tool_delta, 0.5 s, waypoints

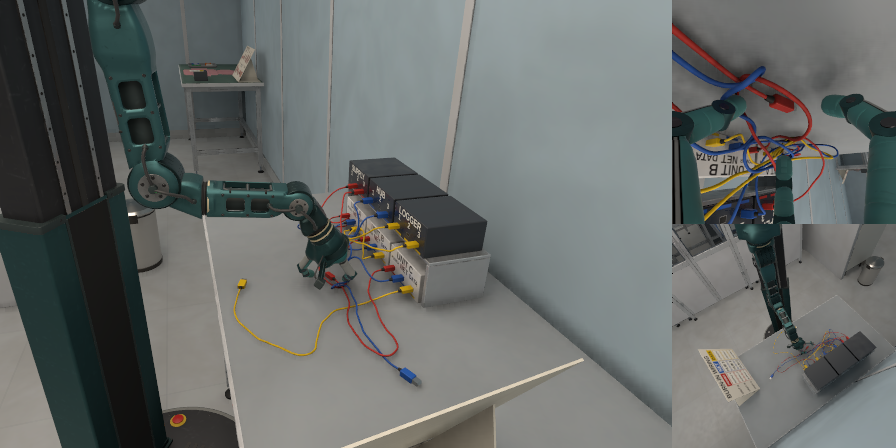R 4 558 953, 7 80 60, -79 -33 52, 79, tips 0 -48 152, 41 24 152, -41 24 152. Base. Camera 596, 1 42 91, 100 -3 0

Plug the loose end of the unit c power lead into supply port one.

R495499501500543507501t500500501i500500500m500500500 B500500500
